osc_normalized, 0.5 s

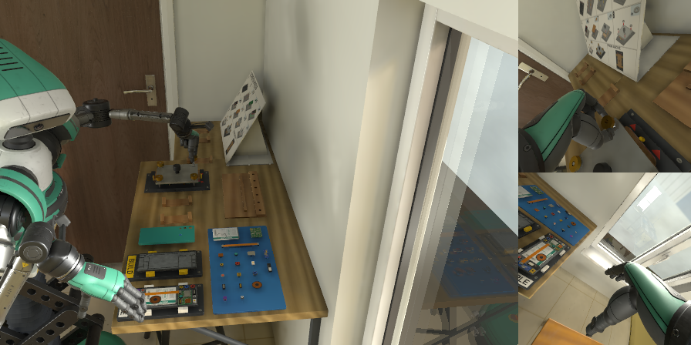R 322 -435 1029, 0 0 -100, 100 0 0, 96, tips 15 -12 123, 21 106 124, 4 106 125, -13 107 122, -28 104 102. L 497 446 927, 1 0 -100, -25 -97 0, 12, tips 15 -28 124, 15 -64 125, 6 -45 63, -10 -43 56, -22 -42 51. Base. Camera 507 -1190 1761, 13 87 -48, 99 -13 3

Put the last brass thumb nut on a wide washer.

[0.000, 0.000, 0.000, 0.000, 0.000, 0.000, -1.00, 0.000, 0.000, 0.000, 0.000, 0.000, 0.000, 0.000, 0.000, 0.000, 0.000, 0.000, 0.000, 0.000, 0.000, 0.000, -0.006, 0.005, -0.048, 0.000, 0.000, 0.000, 1.00, 0.000, 0.000, 0.000, 0.000, 0.000, 0.000, 0.000, 0.000, 0.000, 0.000, 0.000, 0.000, 0.000, 0.000, 0.000, 0.000, 0.000, 0.000]
